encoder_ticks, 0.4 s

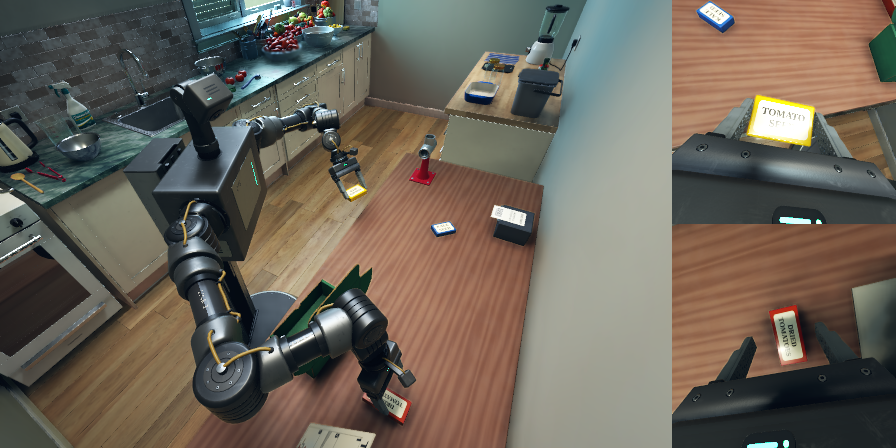R joints 94 63 -90 100 -83 -18 -26, 553 -505 99, 33 -18 -93, -49 -87 0, 83. L joints 72 55 -59 139 -70 -16 -64, 469 189 147, 44 -52 -73, -77 -64 0, 81. Torso joints 717. Base. Camera 461 -764 883, -6 72 -69, 100 4 -4
3113,2769,1025,3181,1098,1846,1752,83,2866,2679,1380,3626,1250,1868,1318,81,717,0,0,2048

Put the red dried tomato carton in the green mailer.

3118,2769,938,3180,1181,1835,1749,83,2865,2679,1379,3626,1251,1867,1317,79,718,0,0,2048
